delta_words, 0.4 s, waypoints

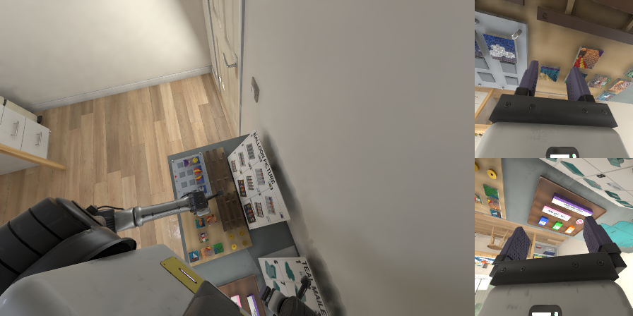R 127 717 -244, -17 98 -13, 79 6 -61, 94. L -165 898 90, -1 100 0, 33 1 -95, 50. Base. Camera 1794, 0 93 36, 100 0 0

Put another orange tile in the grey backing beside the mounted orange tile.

R right 0 L right 30 down 17 near 62 ccw 1 B500500500
